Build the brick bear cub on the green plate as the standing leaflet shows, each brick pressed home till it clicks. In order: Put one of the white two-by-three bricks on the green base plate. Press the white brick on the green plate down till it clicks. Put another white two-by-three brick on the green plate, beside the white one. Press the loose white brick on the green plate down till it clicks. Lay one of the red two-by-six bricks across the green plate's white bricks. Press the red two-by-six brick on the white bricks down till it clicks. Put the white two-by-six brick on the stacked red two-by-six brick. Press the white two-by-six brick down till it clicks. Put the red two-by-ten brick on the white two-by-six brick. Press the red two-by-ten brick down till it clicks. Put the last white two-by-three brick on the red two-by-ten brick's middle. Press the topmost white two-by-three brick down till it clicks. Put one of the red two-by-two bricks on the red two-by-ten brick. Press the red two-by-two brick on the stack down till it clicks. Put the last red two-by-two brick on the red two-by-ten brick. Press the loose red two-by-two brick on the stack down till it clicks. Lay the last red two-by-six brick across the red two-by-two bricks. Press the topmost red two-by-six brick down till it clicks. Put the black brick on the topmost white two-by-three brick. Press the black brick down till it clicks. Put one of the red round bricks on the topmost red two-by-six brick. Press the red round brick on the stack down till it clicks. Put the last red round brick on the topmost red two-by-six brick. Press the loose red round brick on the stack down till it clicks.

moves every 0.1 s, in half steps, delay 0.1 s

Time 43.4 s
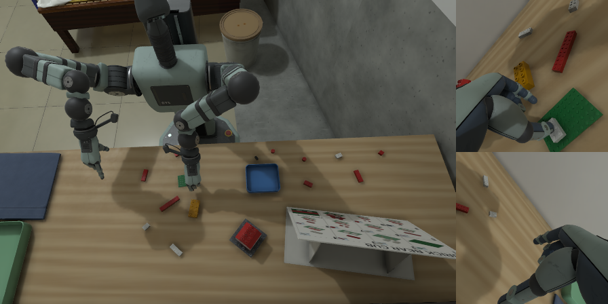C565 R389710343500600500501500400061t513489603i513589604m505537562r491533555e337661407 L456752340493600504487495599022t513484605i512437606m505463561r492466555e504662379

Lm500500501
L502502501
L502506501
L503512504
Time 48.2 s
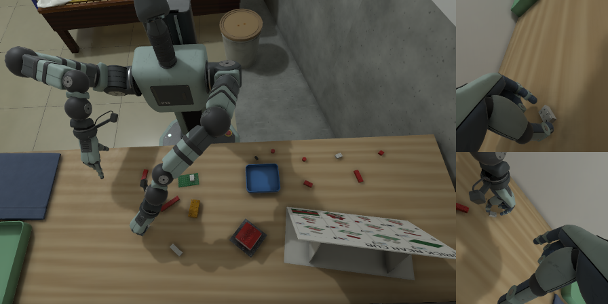C565 R388710343500600500501500400061t513489603i513589604m505537562r491533555e336661408 L416753299496600497570505571022t512484604i512437606m505463562r492466555e483683364

L501512503e499516493
L502506501
hold
hold
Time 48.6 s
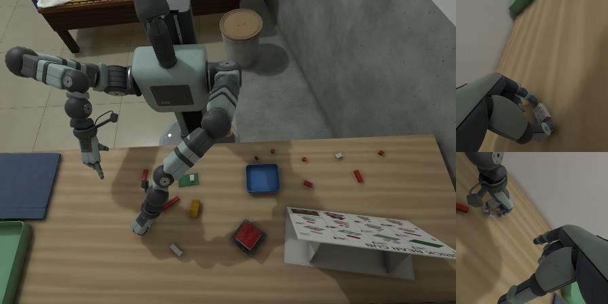C565 R388710343500600500501500400061t513489603i513589604m505537562r491533555e336661408 L416755299496600496570505571022t513484604i512437606m505463562r492466555e484685363

hold
Li500503499
L501498503t500496500i501507499m500500499
Lt500494500i501508499m500500497r500500498
Lt500495499
Lt500495499i500505499m500500497r500500497
Lt500496499i500504499m500500497
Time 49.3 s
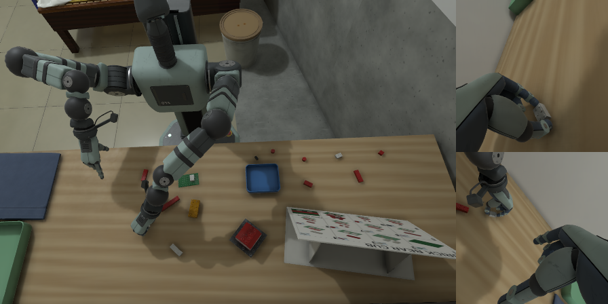C565 R388710343500600500501500400061t513489603i513589604m505537562r491533555e337661408 L416756299496600497570505571013t513480604i513444605m505463560r492466553e483685363

Lr500500498
L503496504m500500498r500500498
L503482504500498500500t500496500m500500498r500499498
L507466508500494500500
